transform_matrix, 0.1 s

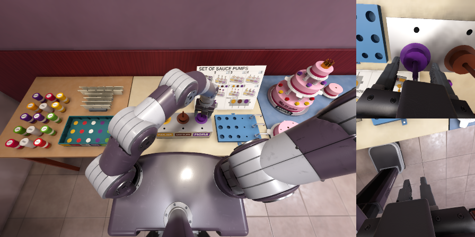R 139 -414 317, 0 0 -100, 0 -100 0, 21. L 415 -141 159, 0 0 -100, 14 99 0, 65. Base. Head 0 62. Camera 6 -2 881, 47 0 -88, 0 -100 0
right matrix: 1.000 0.005 -0.003 0.139 0.005 -1.000 -0.003 -0.414 -0.003 0.003 -1.000 0.317; gripper: 0.021
left matrix: -0.990 0.138 -0.002 0.415 0.138 0.990 -0.005 -0.141 0.001 -0.005 -1.000 0.159; gripper: 0.065
base: 0.000 0.000 0.000
head: 0.000 1.081

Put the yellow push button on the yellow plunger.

right matrix: 1.000 0.005 -0.003 0.139 0.005 -1.000 -0.004 -0.414 -0.003 0.004 -1.000 0.317
left matrix: -1.000 -0.010 -0.002 0.415 -0.010 1.000 -0.004 -0.142 0.002 -0.004 -1.000 0.178
